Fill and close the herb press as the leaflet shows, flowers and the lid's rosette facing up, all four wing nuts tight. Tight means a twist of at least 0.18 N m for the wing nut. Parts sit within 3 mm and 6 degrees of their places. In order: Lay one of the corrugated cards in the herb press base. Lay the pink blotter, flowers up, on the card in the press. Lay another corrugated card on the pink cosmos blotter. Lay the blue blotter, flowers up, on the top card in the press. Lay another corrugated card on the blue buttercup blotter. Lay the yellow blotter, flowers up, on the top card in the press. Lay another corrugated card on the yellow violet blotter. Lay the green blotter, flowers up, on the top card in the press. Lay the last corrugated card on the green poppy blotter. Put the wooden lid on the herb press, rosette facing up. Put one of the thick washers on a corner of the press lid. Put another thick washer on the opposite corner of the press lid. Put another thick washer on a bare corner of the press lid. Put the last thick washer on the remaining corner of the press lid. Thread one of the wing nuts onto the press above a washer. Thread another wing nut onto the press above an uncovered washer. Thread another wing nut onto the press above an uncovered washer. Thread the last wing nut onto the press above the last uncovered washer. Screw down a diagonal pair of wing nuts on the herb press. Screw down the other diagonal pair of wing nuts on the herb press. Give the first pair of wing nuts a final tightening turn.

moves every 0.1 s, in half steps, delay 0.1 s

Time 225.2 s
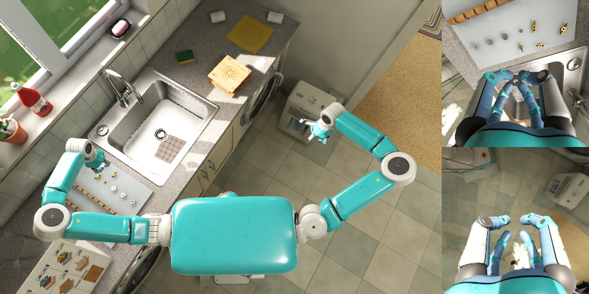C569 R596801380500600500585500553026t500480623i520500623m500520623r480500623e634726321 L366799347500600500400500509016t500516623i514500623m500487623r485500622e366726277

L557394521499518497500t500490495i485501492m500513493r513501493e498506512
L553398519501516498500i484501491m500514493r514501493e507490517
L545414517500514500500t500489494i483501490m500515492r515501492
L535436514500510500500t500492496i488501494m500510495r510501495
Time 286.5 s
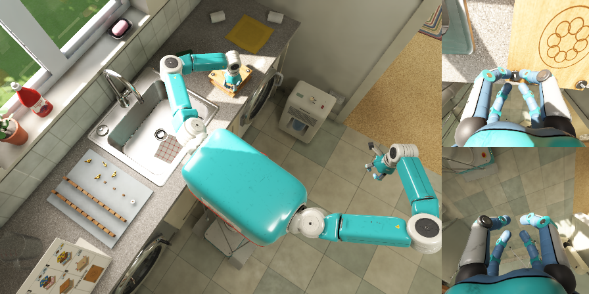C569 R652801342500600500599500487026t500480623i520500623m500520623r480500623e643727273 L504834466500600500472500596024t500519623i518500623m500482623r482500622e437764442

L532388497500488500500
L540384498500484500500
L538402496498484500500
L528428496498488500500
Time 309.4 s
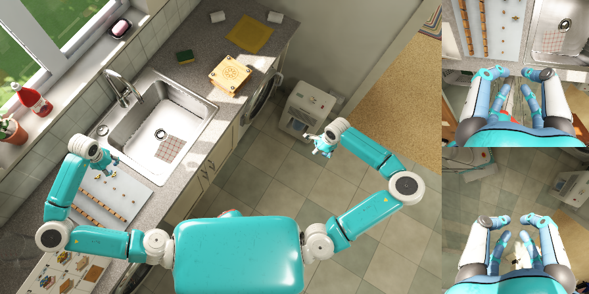C569 R599801365500600499584500554026t500480623i520500623m500520623r480500623e637727306 L384773337500600500467500594031t500522624i522500623m500478623r478500623e364739270

hold
hold
hold
hold
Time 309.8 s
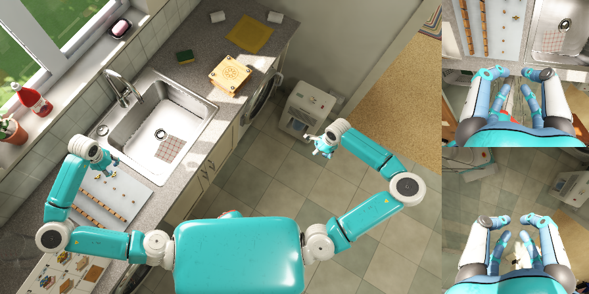C569 R599801364500600500584500554026t500480623i520500623m500520623r480500623e637727306 L384772336500600500466500594031t500522624i522500623m500478623r478500623e364739270

hold
R499496497
L495504502 B500500500
L486518513
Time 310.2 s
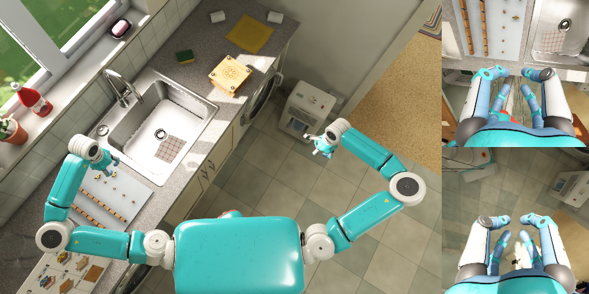C569 R599801364500600500584500554026t500480623i520500623m500520623r480500623e637727306 L384772336500600500466500594031t500522624i522500623m500478623r478500623e364739270

L472536521
L456558538
L442578551
L437588552
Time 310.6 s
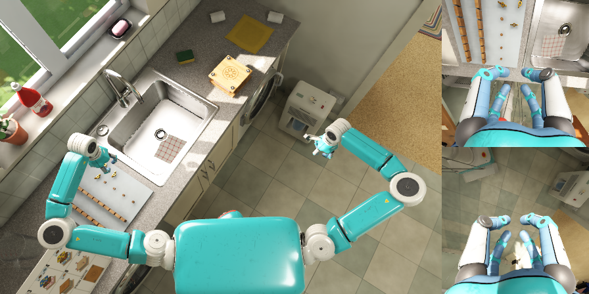C569 R599801364500600500584500554026t500480623i520500623m500520623r480500623e637727305 L377783343500600499466501594031t500522624i522500623m500478623r478500623e364742272

L440594547
L445600538
L453606527
L464614512
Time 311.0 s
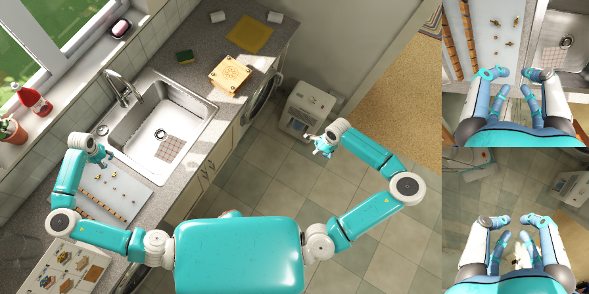C569 R599801364500600500584500554026t500480623i520500623m500520623r480500623e637727306 L364804353500600499466501594031t500522624i522500623m500478623r478500623e363750279

L473616499
L482612488
L491600484
L495576484
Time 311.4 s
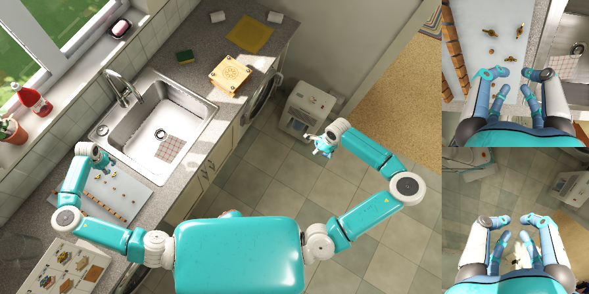C569 R599801364500600500584500554026t500480623i520500623m500520623r480500623e637727306 L359827353500600499466501594031t500522624i522500623m500478623r478500623e363759282

L497546489
L499518493
hold
hold
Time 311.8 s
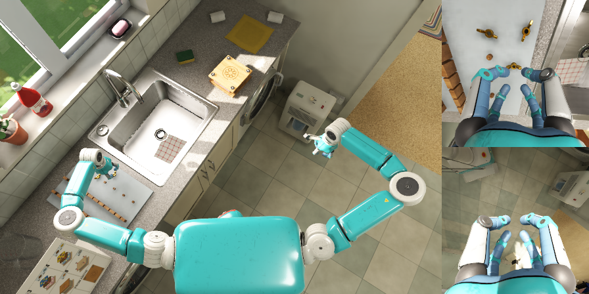C569 R599801364500600500584500554026t500480623i520500623m500520623r480500623e637727306 L359839350500600500466500594031t500522624i522500623m500478623r478500623e362763281

L500498500
hold
hold
hold
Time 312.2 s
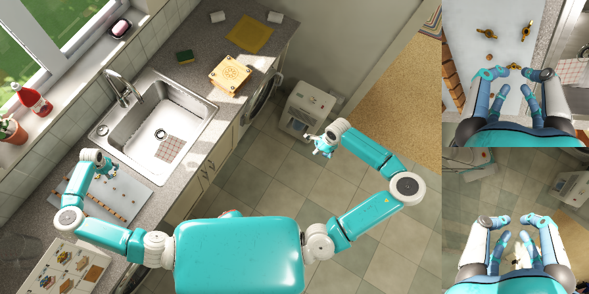C569 R599801364500600500584500554026t500480623i520500623m500520623r480500623e637727306 L359839350500600500466500594031t500522624i522500623m500478623r478500623e362763281

L499512497500502500500t500498499i499500500m500502499
L500530496502504501500t500494498i493500498m500508497r506500498
L498544495t500497500i497500500m500503500r503500500
L497548496500502500500t500496499i495500498m500505498r505500498
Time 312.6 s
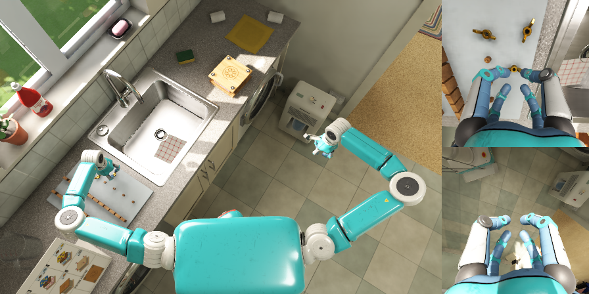C569 R599801364500600500584500554026t500480623i520500623m500520623r480500623e637727306 L359844350500600500468500595024t500519622i519500622m500481622r480500622e362764281

L499544497t500492497i489500495m500511495r512500495
L501534498t500501500i501500501m500499501r499500501
L500516500m500496502e502504508
Lt500505502m500493504
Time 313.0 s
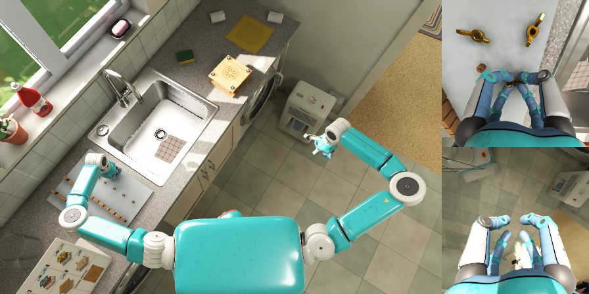C569 R599801364500600500584500554026t500480623i520500623m500520623r480500623e637727306 L359852349500600500469500595017t500515621i514500621m500485621r485500621e363769283

Lm500495502
hold
hold
Lt500496500i495500500m500504500r505500500
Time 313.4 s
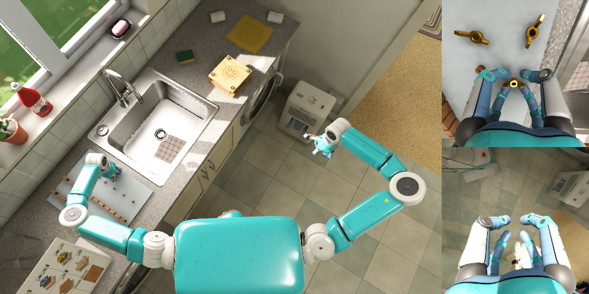C569 R599801364500600500584500554026t500480623i520500623m500520623r480500623e637727306 L358852350500600500469500595025t500519623i518500623m500481623r481500623e363769284

hold
Lt500496500i495500500m500505500
Lt500496500i495500500m500506500r505500500
Lt500496500i495500500m500506500r505500500
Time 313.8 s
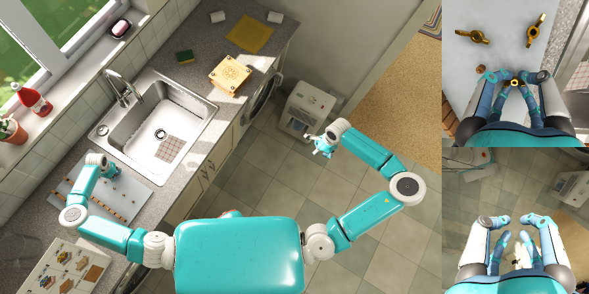C569 R599801364500600500584500554026t500480623i520500623m500520623r480500623e637727306 L358852349500600500468500595018t500515623i514500623m500483623r485500623e363769284

L500500500t500496500i495500500m500506499r505500500
Lt500496500m500507499r501500500
Lt500496500i499500499m500503499
Lt500498499i494500497m500506497r506500497
Lt500493495i486500492m500515492r515500492
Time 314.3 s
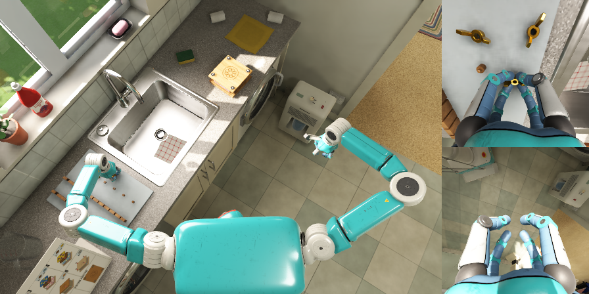C569 R599801364500600500584500554026t500480623i520500623m500520623r480500623e637727306 L358852349500600500468500595012t500511623i512500624m500485625r487500624e363768283

Lt500488492i478500487m500523486r523500487
Lt500486491i476500484m500526484r524500485
hold
Lt500488493m500525485
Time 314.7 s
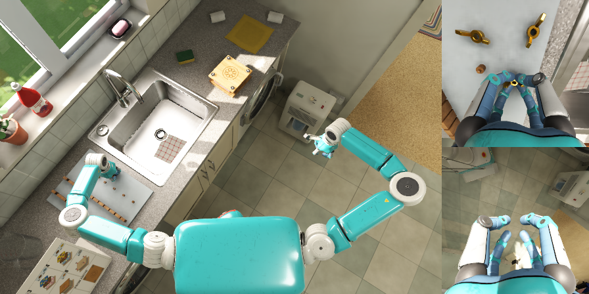C569 R599801364500600500584500554026t500480623i520500623m500520623r480500623e637727306 L358852349500600500468500595009t500508621i510500623m500486624r489500623e363768283

hold
hold
L500478500
L500450500
L500414500501494498500
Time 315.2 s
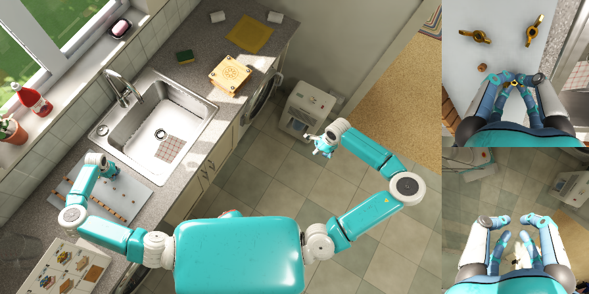C569 R599801364500600500584500554026t500480623i520500623m500520623r480500623e637727306 L358849350500600500468500595009t500508622i510500623m500486624r489500623e363768283

L503388499500484500500
L503372504500460500500
L505372507501438498500
L511370506501422498500i477499485m500525484r523499485
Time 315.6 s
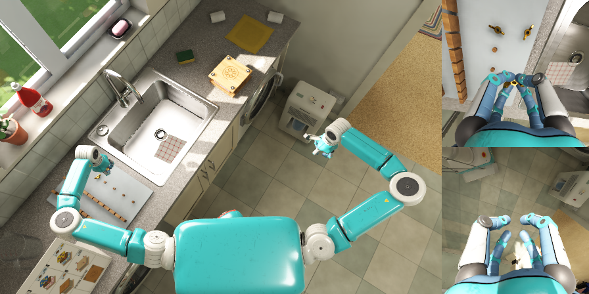C569 R599801364500600500584500554026t500480623i520500623m500520623r480500623e637727306 L359826351500600501449499586009t500508622i510500623m500486624r489500623e362758280

L520372497501412498500i477499485r523499485
L534376480499406497500t500489493i477499485r523499485
L545382463499404497500i477498485r523498485
L555394450498408499500i477498485r523498485
